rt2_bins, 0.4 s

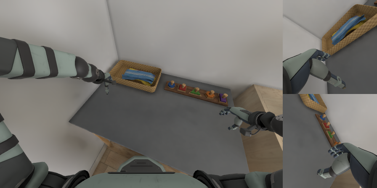R 325 -403 103, -1 1 -100, 100 0 -1, 60, tips 13 3 104, 18 75 105, 3 76 105, -11 76 102. L 523 184 130, 0 0 -100, -100 1 0, 81, tips 13 11 103, 18 -85 105, 3 -90 105, -11 -90 103. Base. Head 0 52. Camera 129 -1 555, 62 0 -78, 0 -100 0

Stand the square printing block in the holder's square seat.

1 128 128 128 128 128 128 65 128 128 128 128 128 128 128 128 128 128 128 128 128 128 128 128 128 128 1 128 128 128 128 128 128 128 128 128 128 128 128 128 128 128 128 128
